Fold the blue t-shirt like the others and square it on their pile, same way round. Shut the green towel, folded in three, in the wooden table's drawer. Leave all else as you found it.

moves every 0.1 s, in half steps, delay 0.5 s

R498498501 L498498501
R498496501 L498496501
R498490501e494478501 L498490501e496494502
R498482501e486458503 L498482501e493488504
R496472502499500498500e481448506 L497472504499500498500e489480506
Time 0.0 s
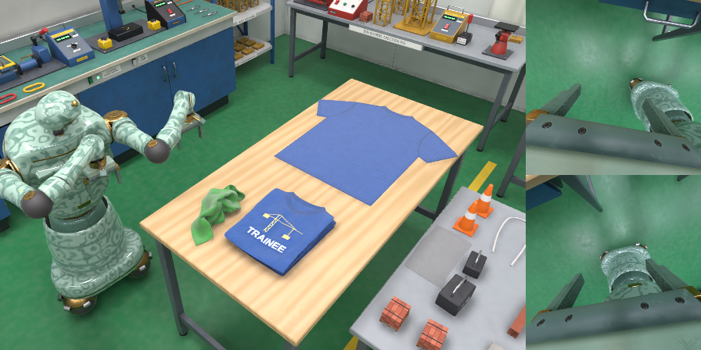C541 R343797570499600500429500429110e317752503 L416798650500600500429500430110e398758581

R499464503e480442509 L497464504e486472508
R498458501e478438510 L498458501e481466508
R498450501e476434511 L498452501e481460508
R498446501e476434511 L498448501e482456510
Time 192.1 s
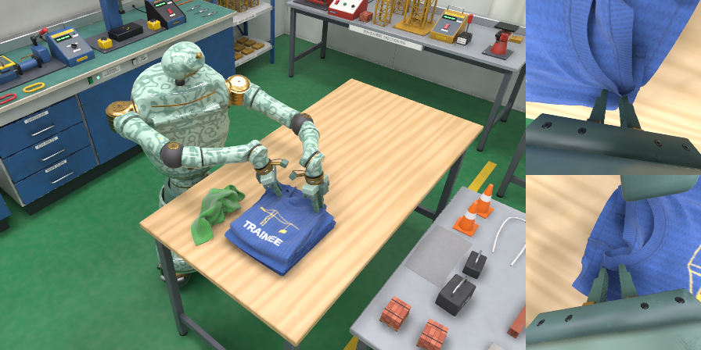C541 R515799568542591500500500400018e420743556 L551799544517598486560501580019e538756623

hold
R500502500
hold
R498500501 L500502500
hold
R500500500
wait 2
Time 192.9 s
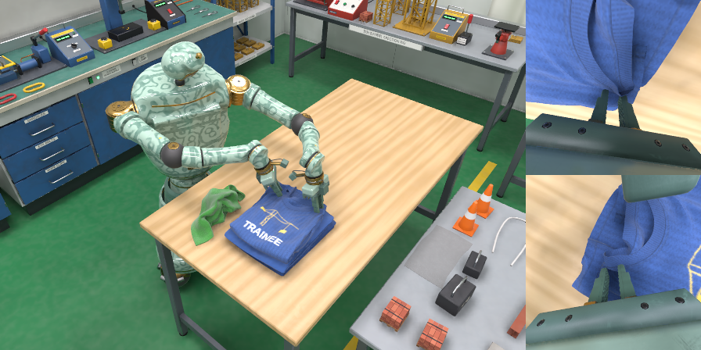C541 R515799568542591500500500400018e420743556 L551799544517598486560501580019e538756623

R500502500
hold
R500500500
hold
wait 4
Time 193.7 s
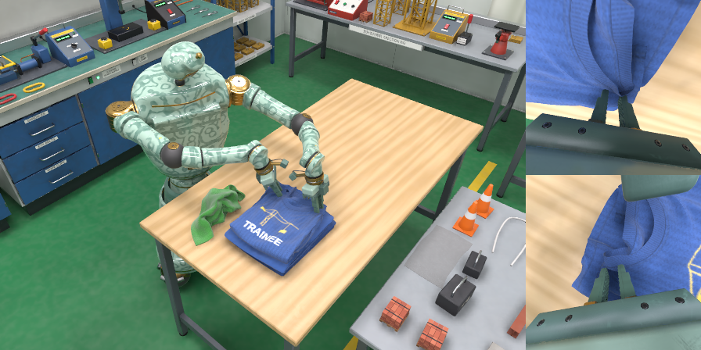C541 R515799568542591500500500400018e420743556 L551799544517598486560501580019e538756623

hold
R500502500
hold
hold
hold
R500500500
hold
L500502500
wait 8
L500500500
hold
L500502500
hold
hold
L500500500
hold
R501502502 L500502500
hold
R500500500
R500500500500500500497 L500500500499500498497
hold
R500502500500500500497 L500502500500500500497
L500502500500500500497
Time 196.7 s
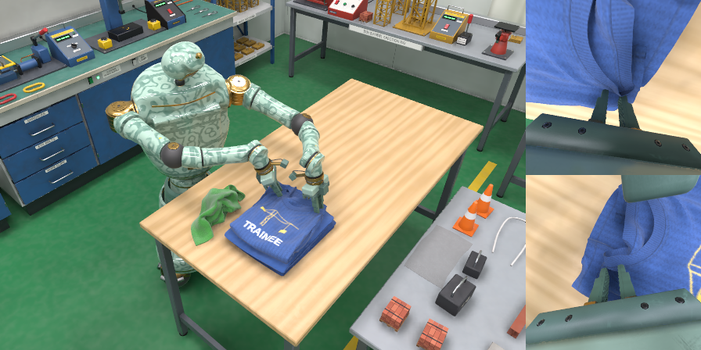C541 R515799568542591500500500400018e420743556 L551800544517598486560501580019e538756623

L500502500500500500497
R498500501
hold
R500502500
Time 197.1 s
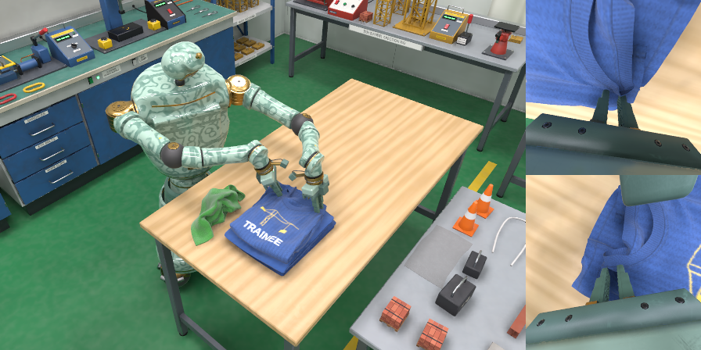C541 R515799568542591500500500400012e420743556 L551799544517597486560501580015e538756623

R501502502500500500497 L498500501500500500497
R501500502
R500500500500500500497 L500502500500500500497
hold
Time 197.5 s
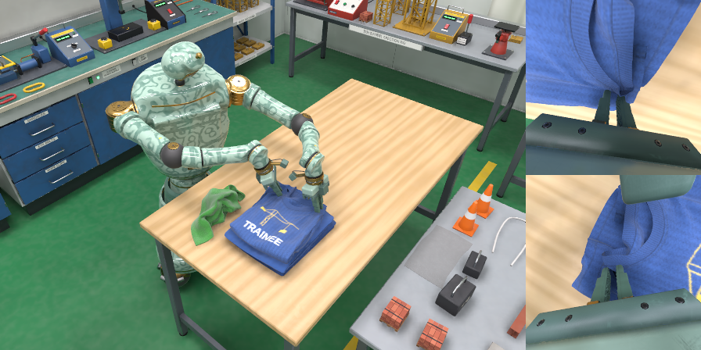C541 R515799568542591500500500400012e420743556 L551800544517597486560501580012e538756623

R500500500500500500505 L501500502500500500507
hold
L501502502
R500502500500500500497
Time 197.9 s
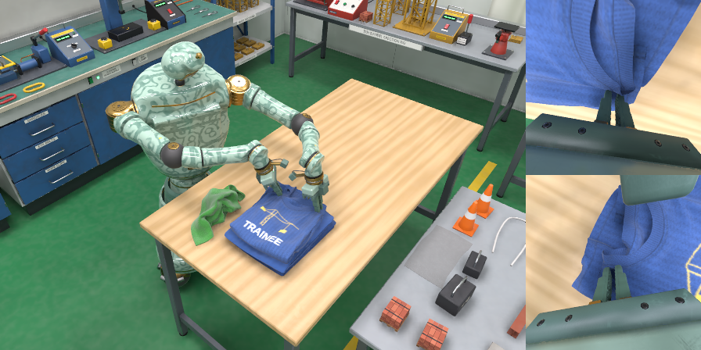C541 R515799568542591500500500400004e420743556 L551800544517597486560501580001e538756623

hold
R498500501500500500505
hold
R500502500
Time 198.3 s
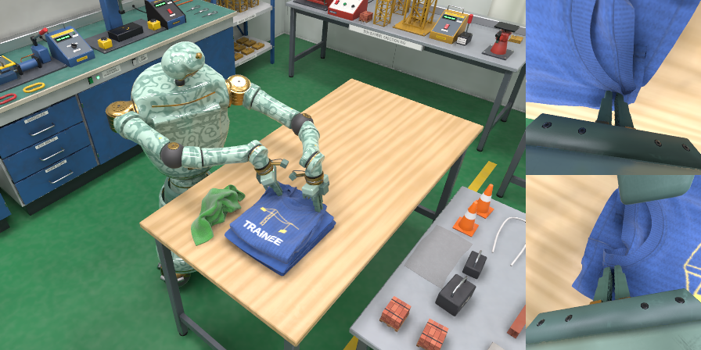C541 R515799568542591500500500400007e420743556 L551800544517597486560501580007e538756624

hold
hold
R500500500
hold
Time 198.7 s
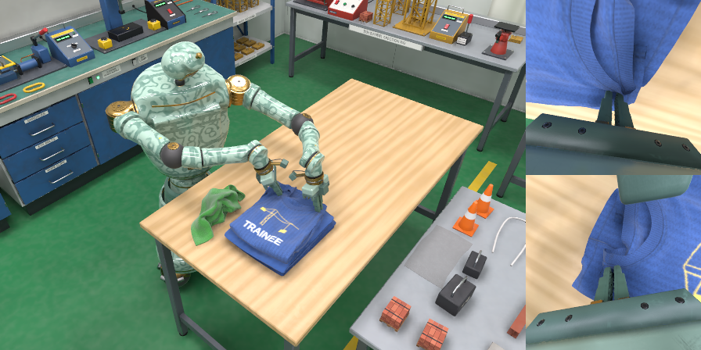C541 R515799568542591500500500400006e420743556 L551800544517597486560501580007e538756624

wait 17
R500502500
hold
hold
hold
R500500500
hold
hold
hold
hold
hold
hold
hold
hold
hold
hold
hold
hold
R500502500500500500497 L500502500500500500497
hold
L500500500
hold
R500500500 L500502500
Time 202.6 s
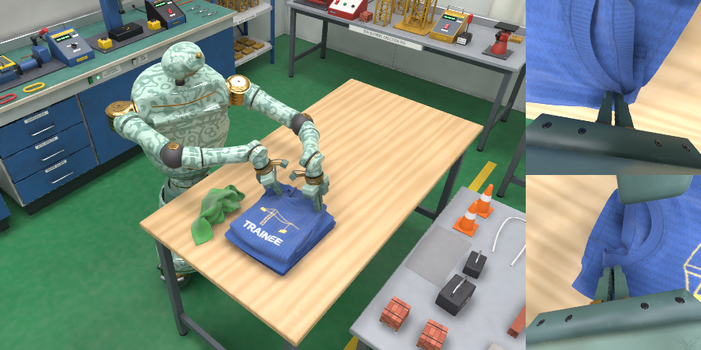C541 R515799568542591500500500400006e420743556 L551800544517597486560501580007e538756624

R500500500500500500506
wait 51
R501498502 L501500502
R501496502 L503500501
R501490502 L504498500
R502486504 L506498499
R503482505 L507498501
R503484505 L509498500
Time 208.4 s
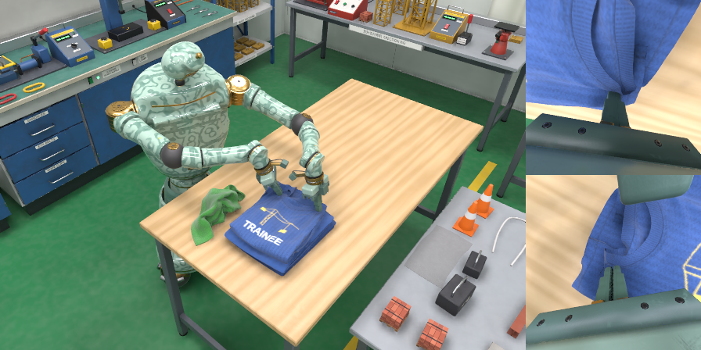C541 R515799568542591500500500400003e420743556 L551800544517597485560501580000e538756624

R504488507500498500500 L510500501
R504494507499498498500 L509500500
R505498509500498496500 L510500501
R507498508500496496500 L509498500
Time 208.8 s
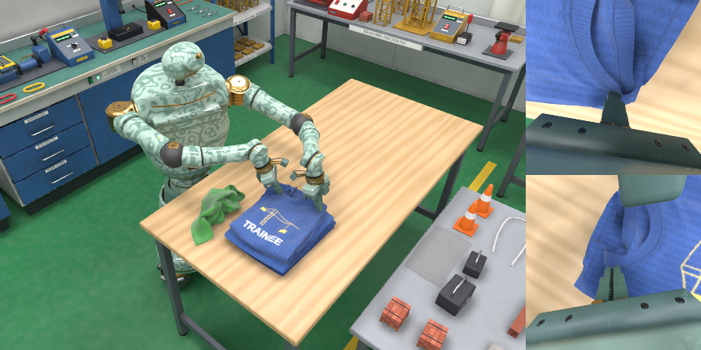C541 R516797568542591500500500400003e421742557 L552799544517597486560501580000e538756623

R508498511501494497500 L507500501
R509498513500496496500 L507500501
R509500513500496496500 L510500501
R509500513500496496500 L509498500
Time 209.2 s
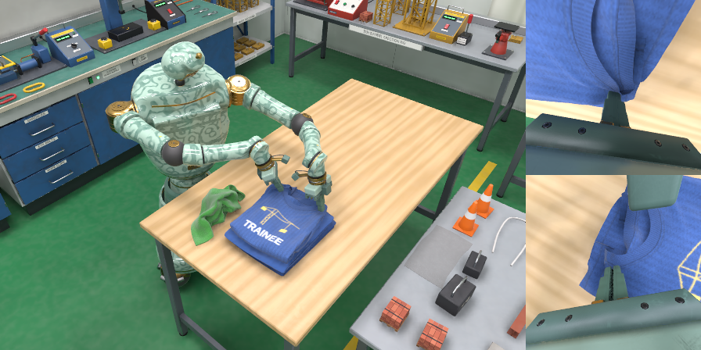C541 R517795569543590500501500400003e421741557 L554799544517597486560501580000e538756623

R510498515502496495500 L506498499
R510498515 L506498499
R506498511501498497500 L505500502
R504498507 L504500503
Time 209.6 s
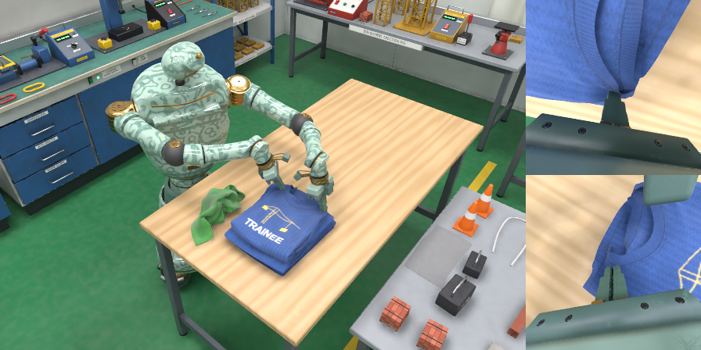C541 R519795572546589502505499400003e422742558 L556799544517597486560501580000e538756623

R502498504500498500500
hold
hold
R498500501
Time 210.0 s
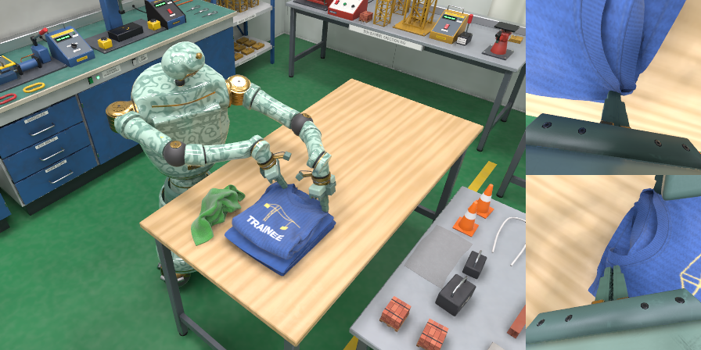C541 R521795574548588503507500400003e423743559 L557799543517597486560501580000e538756622

hold
hold
hold
hold
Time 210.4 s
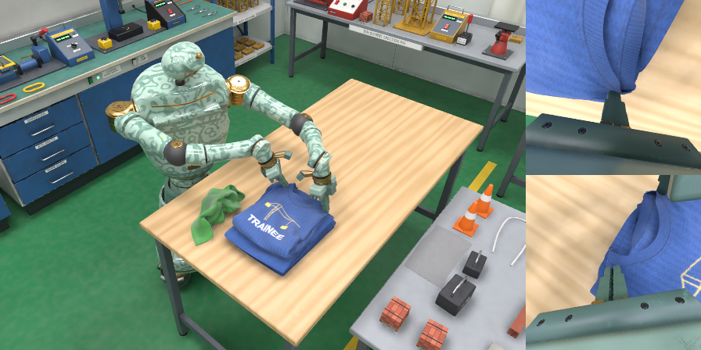C541 R521795575548588504508500400003e423743560 L558799543517597486560501580000e538756623

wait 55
R499502503500500500512 L500490500
R498504501500500500519 L500482500500500500507
L498472501
R500496500 L498464501500498500500
R496486500 L498464505500496500500
R488474499499502503500 L497468511498494501500
R478454496499504507500 L497458520498488501500
R469438497500504509500 L493442529496482502504
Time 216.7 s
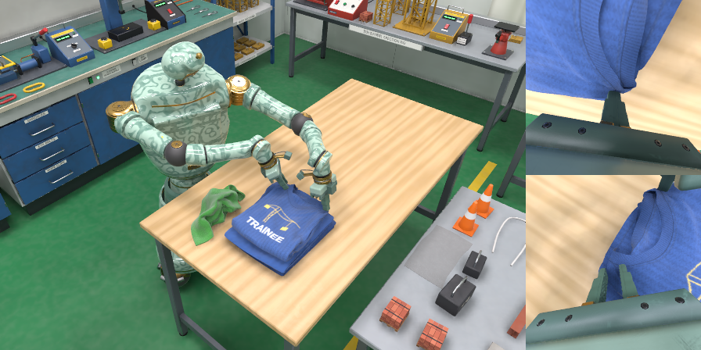C541 R521795575548588504508500400022e423744559 L558797543517597486560501580004e538754622

R458430493499504510500 L491434539496478505500
R448432492499504512500 L491434546496476505504
R441438491501504511500e466444471 L492442552496472505500
R436446491500504509503 L492452557498470505504
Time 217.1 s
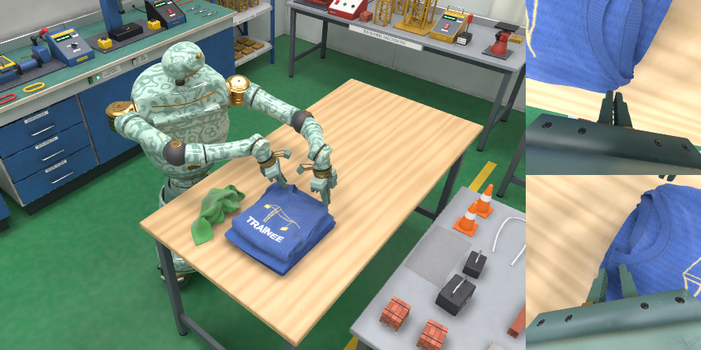C541 R519790574546589503506500400022e422740558 L557788545517597486556502583004e540751624

R429450491500504509500 L491456559498470505500
R425452491500504509500 L490458562497470506503
R420454491500504509500 L491462567497470506500
R417456493500504509500 L491464571498470508503
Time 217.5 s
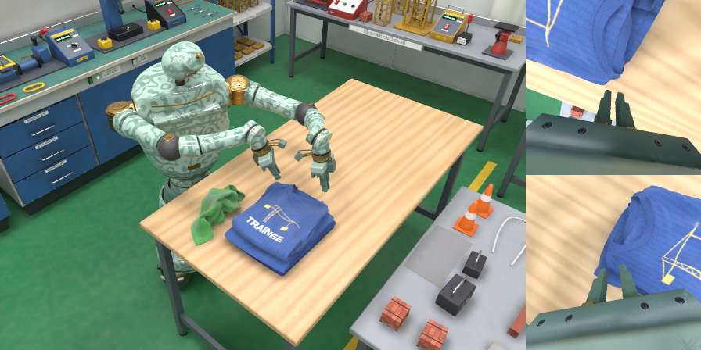C541 R508776572540592501503500400022e416729552 L556775555518597485540507591010e544744632

R411460491500504509500 L490466574498470508500
R404464491501506511500 L491468575498470505504
R399468491501506511503 L491472580498470505500
R395470491502504508504 L490476583497470506503
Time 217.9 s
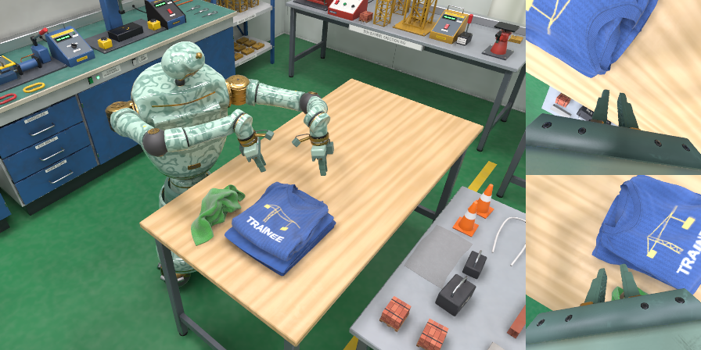C541 R493766570535594500500500400025e406719545 L554767568517598486519510598017e548738643

R391476491502504508500 L492480586497470506500
R387482493501504511500 L490484587498470508500
R393488492501504511500 L493488583499474507500
R405492492500504509500 L494492574498478505504
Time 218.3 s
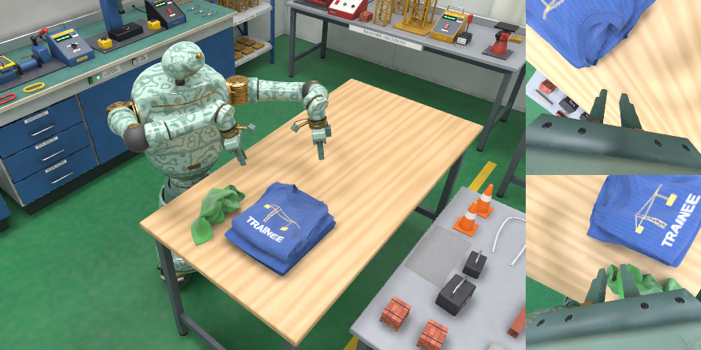C541 R473758568529596499496500400028e391711540 L553760583516598488496513599024e550733657

R429496495 L496496555499484503500
R453498498 L497500536499488503500
R477500499 L498500517
hold
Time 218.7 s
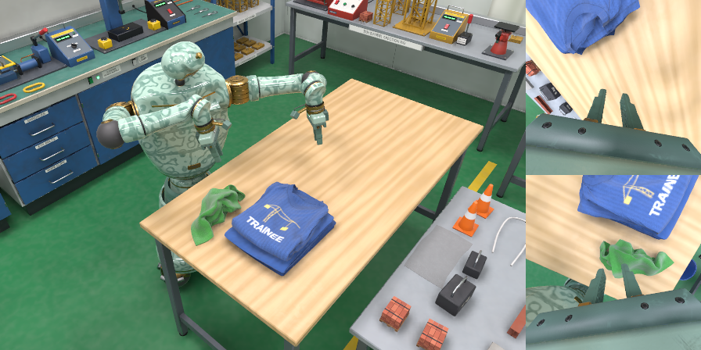C541 R453754567524597498493500400029e371705537 L551757599514598488477515596027e548732674

hold
R500500500501500502500
hold
hold
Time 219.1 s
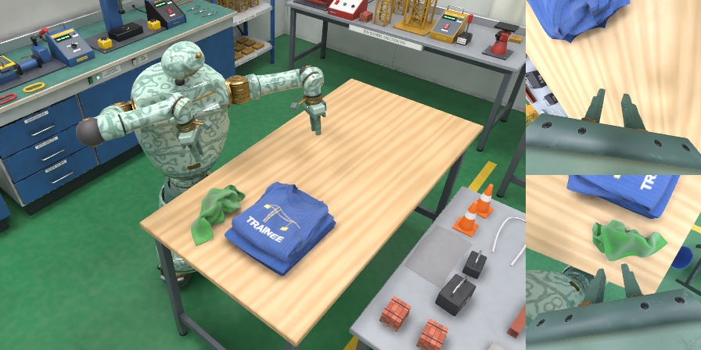C541 R439754566522598498492500400029e361705537 L551756609513598488466516593031e546732682

B500499501
B497495508
B492486521
B487476536
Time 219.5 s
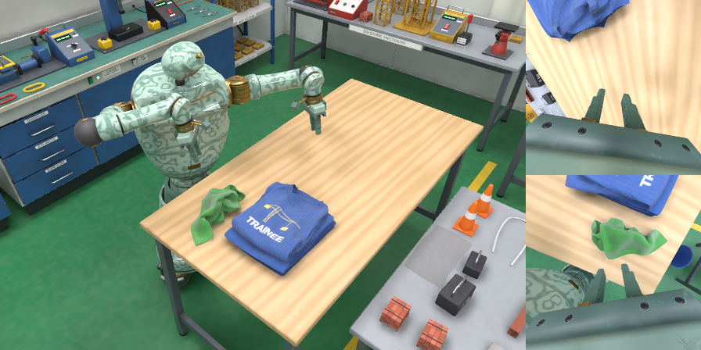C541 R439754565521598499492500400029e362705537 L551756610513598489466515593031e546732682

B482467549
B479460559
B477455566
B476453569
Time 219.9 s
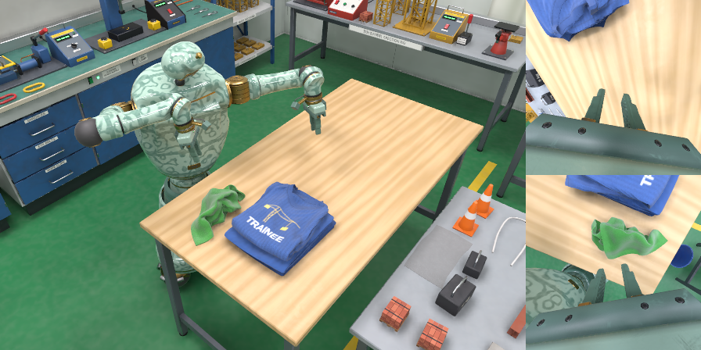C541 R440754566521598499494500400029e362705536 L550756612513599489465515592031e543732686

B476453568
B478456564
L500500500 B480461557
B483468547
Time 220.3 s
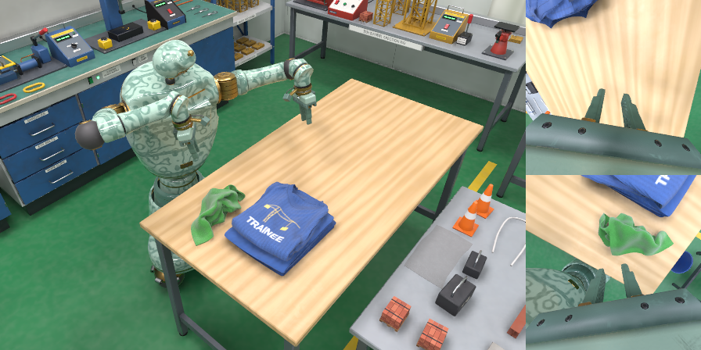C541 R435754574521598503511500401029e365705530 L536756638515598491449515585031e518732708

B488478533
B493488518
hold
hold
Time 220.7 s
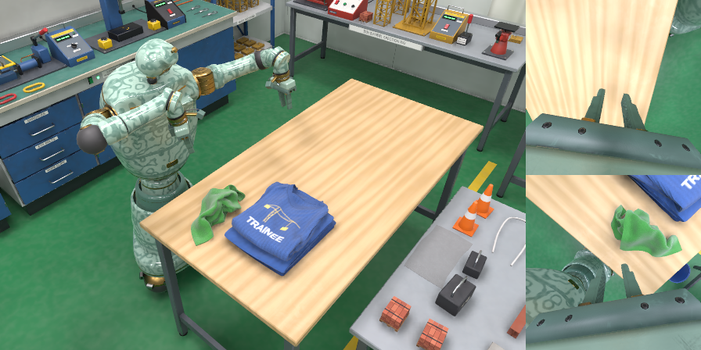C541 R430754580520598506528500404029e368705525 L518756661517598494435515575031e485732729

hold
hold
hold
R501502497500496500500 L495500496
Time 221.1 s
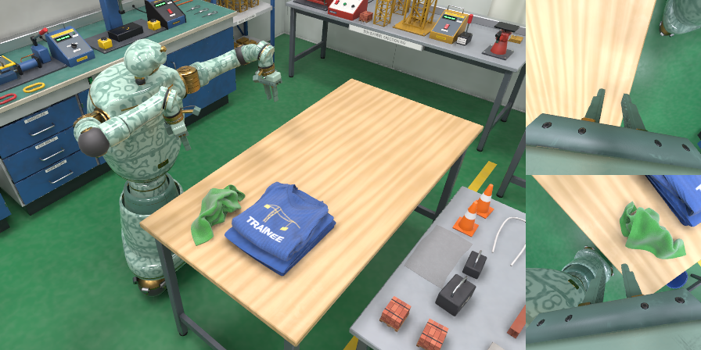C541 R427754583519598508536500407029e370705523 L508756671517598495429515569031e473732734

R501504493498490501503 L492504489
R500508484497482499500 L483506477499500503500
R502512478497474499500 L477508469498500505503
R505514472496468500500 L472512461498500505500
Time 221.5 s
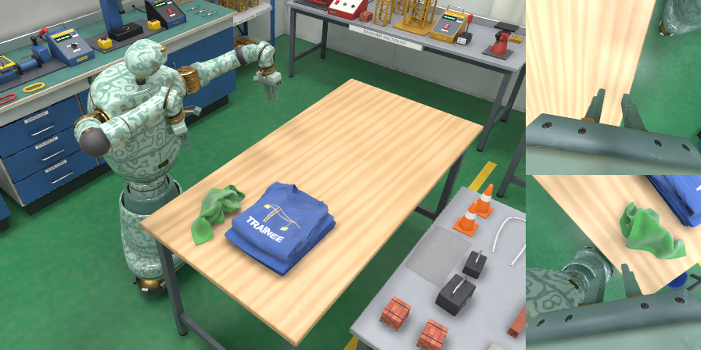C541 R427754583519598508536500407029e370705523 L508756671517598495429515569031e473732734

R506516469496464500500 L469514455497498504500
R505518468496462500500 L466514455496498505500
R505518468495462498503 L466514455497500506500
R505516468495462498500 L468514454497500506500
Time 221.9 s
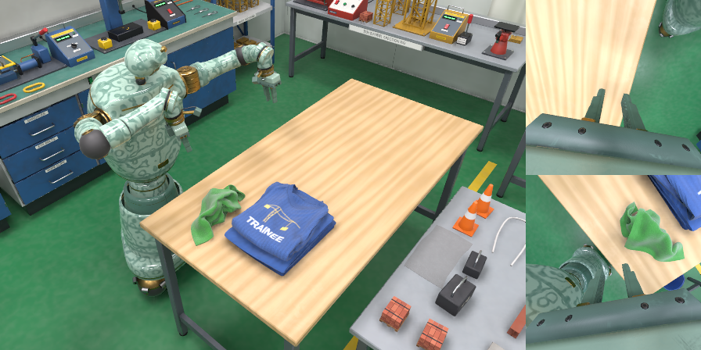C541 R428756580518598509548499412032e369708521 L505757666515599495429514569034e475732732

R505516468496462500500 L468514454497500506503
R505518468496464500500 L466512455497500506500
R506518469496464500500 L465512453497500506500
R506518469493462499500 L465514453497498506500
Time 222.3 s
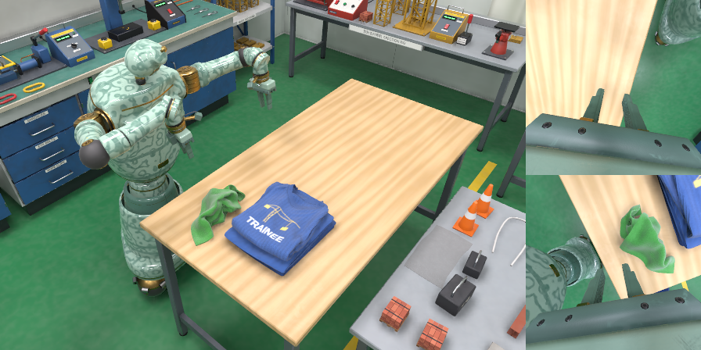C541 R429759574516598511567497426032e368716518 L499760658512599493428513568034e479732727

R505516468493462499503 L468514454
R505516468496462500500 L468514454497500504500
R505518468496462500500 L466512455497500506503
R505518468495462498500 L466514455497500506500
